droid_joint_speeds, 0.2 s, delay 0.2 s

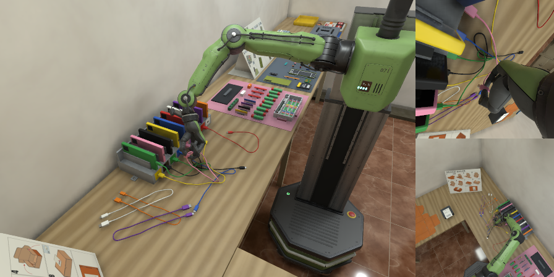R joints -49 105 73 41 -49, 489 -542 103, 92 9 -38, -37 53 -76, 0, tips 19 36 106, 18 58 107, 6 45 63, -10 43 56. Torso joints 667. Base. Camera 1108 -134 789, -69 -35 -63, -44 90 -2

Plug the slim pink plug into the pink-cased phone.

[0.12, -0.17, 0.40, -1.01, -0.21, 1.00, 0.001, 0.005, -0.005, 0.005, -0.005, -0.001, 0.000, 0.000, 0.000, 0.000, 0.000, 0.000, 0.000, 0.000, 0.000, 0.00]
